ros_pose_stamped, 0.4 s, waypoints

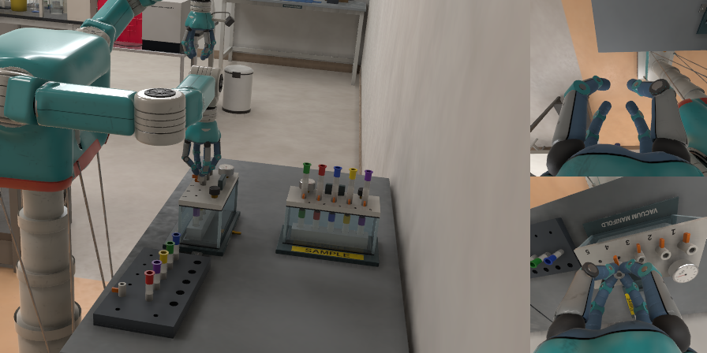R 400 -61 994, 0 -1 -100, 90 43 -1, 8, tips 0 -9 122, 11 0 122, 0 12 122, -11 0 122. L 321 439 1170, -1 0 -100, 62 -78 0, 36, tips 0 25 123, 25 0 123, 0 -25 123, -25 0 123. Base. Camera 564 -1541 1555, -1 93 -36, 100 4 8
right_pose: {position: {x: 0.4001, y: -0.0610, z: 0.9940}, orientation: {x: 0.533, y: 0.846, z: -0.004, w: 0.000}}
right_gripper: {position: 0.0077}
right_thumb: {thumb_x: 0.0000, thumb_y: -0.0094, thumb_z: 0.1220}
right_index: {index_x: 0.0105, index_y: 0.0000, index_z: 0.1221}
right_middle: {middle_x: 0.0000, middle_y: 0.0117, middle_z: 0.1218}
right_ring: {ring_x: -0.0105, ring_y: 0.0000, ring_z: 0.1222}
left_pose: {position: {x: 0.3214, y: 0.4393, z: 1.1696}, orientation: {x: -0.944, y: -0.329, z: 0.004, w: 0.000}}
left_gripper: {position: 0.0363}
left_thumb: {thumb_x: 0.0000, thumb_y: 0.0247, thumb_z: 0.1229}
left_index: {index_x: 0.0245, index_y: 0.0000, index_z: 0.1234}
left_middle: {middle_x: 0.0000, middle_y: -0.0250, middle_z: 0.1229}
left_ring: {ring_x: -0.0246, ring_y: 0.0000, ring_z: 0.1229}
base: {forward: 0.0000, left: 0.0000, turn_left: 0.000}

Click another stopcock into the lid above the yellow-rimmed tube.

right_pose: {position: {x: 0.3996, y: -0.0618, z: 0.9924}, orientation: {x: 0.535, y: 0.845, z: -0.003, w: 0.000}}
right_gripper: {position: 0.0000}
right_thumb: {thumb_x: 0.0000, thumb_y: 0.0099, thumb_z: 0.1087}
right_index: {index_x: -0.0170, index_y: 0.0000, index_z: 0.1007}
right_middle: {middle_x: 0.0000, middle_y: -0.0151, middle_z: 0.1020}
right_ring: {ring_x: 0.0175, ring_y: 0.0000, ring_z: 0.1011}
left_pose: {position: {x: 0.3211, y: 0.4394, z: 1.1695}, orientation: {x: -0.944, y: -0.329, z: 0.004, w: 0.000}}
left_gripper: {position: 0.0360}
left_thumb: {thumb_x: 0.0000, thumb_y: 0.0246, thumb_z: 0.1228}
left_index: {index_x: 0.0244, index_y: 0.0000, index_z: 0.1235}
left_middle: {middle_x: 0.0000, middle_y: -0.0248, middle_z: 0.1228}
left_ring: {ring_x: -0.0245, ring_y: 0.0000, ring_z: 0.1229}
base: {forward: -0.0002, left: 0.0000, turn_left: 0.000}
